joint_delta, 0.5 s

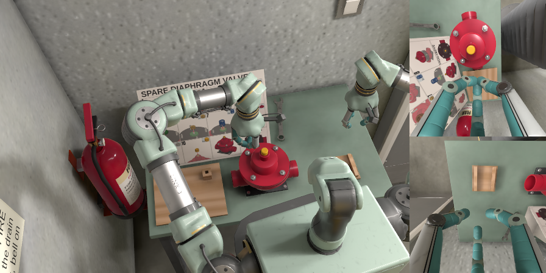R joints 76 63 -66 113 -138 129 131, 435 -349 200, 0 0 -100, 63 78 0, 34, tips 0 -26 147, 22 13 147, -22 13 146. L joints 116 14 -107 105 -94 89 -110, 431 10 263, 0 0 -100, -98 -22 0, 0, tips 0 6 147, 7 -5 147, -7 -5 148. Torso joints 386. Camera -220 238 1307, 57 -9 -82, -29 -95 -10

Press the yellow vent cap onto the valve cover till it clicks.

R499501500499501498498500t500500500i501500500m499500500 L528671450594476507415500t500495498i496502498m505503497
